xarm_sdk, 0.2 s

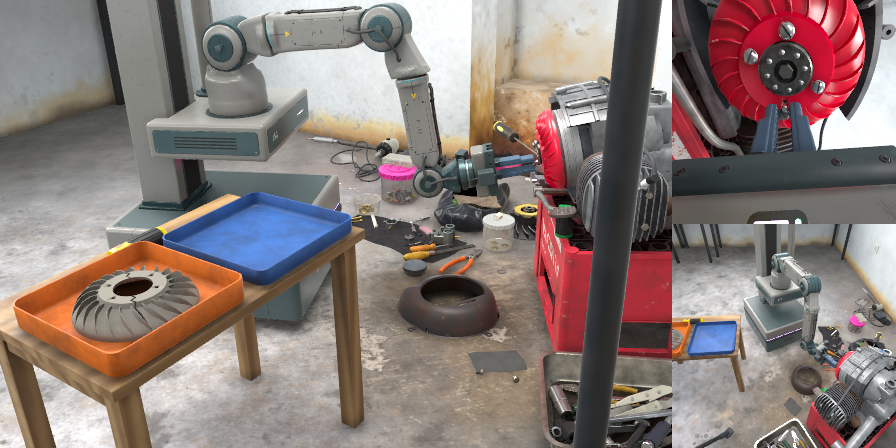R 754 -46 392, 98 12 17, -16 -9 98, 12. Base. Camera 746 -1589 952, -25 87 -42, 97 25 -6
arm.set_servo_cartesian([754.0, -46.5, 392.0, 80.3, -4.2, 97.5])
arm.set_gripper_position(93)
base.move(0.0, 0.0, 0.0)

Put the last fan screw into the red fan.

arm.set_servo_cartesian([754.2, -47.9, 391.9, 80.4, -4.2, 97.5])
arm.set_gripper_position(3)
